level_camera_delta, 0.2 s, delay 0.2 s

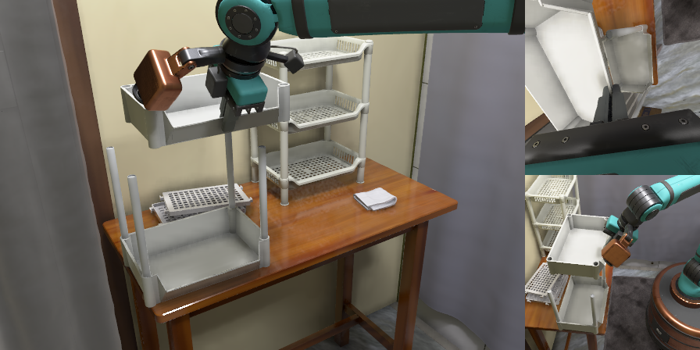R -67 265 789, -24 87 44, 41 50 -76, 2. Camera 598, -1 42 91, 100 3 0

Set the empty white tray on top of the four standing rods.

R459527486500499501498
